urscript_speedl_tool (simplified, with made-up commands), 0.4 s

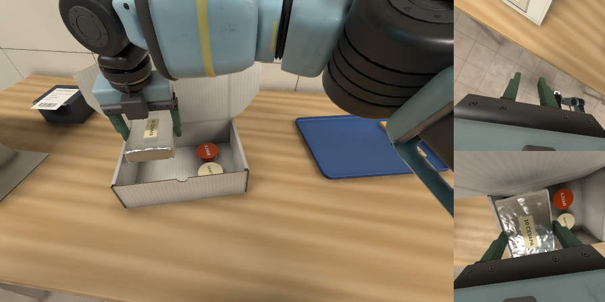R -149 266 320, -2 99 14, 99 0 16, 90. L -487 253 20, -4 94 35, 99 -1 16, 36. Base. Head -10 45. Camera 1201, 0 71 71, 100 0 0

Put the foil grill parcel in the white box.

right: speedl(in_tool([-0.010, 0.000, 0.157, 0.00, 0.00, 0.00]), a=5)
right: rq_move(59)
left: speedl(in_tool([0.000, 0.000, 0.000, 0.00, 0.00, 0.00]), a=5)
left: rq_move(172)
set_base([0.000, 0.000, 0.000])
set_head([0.00, 0.00])
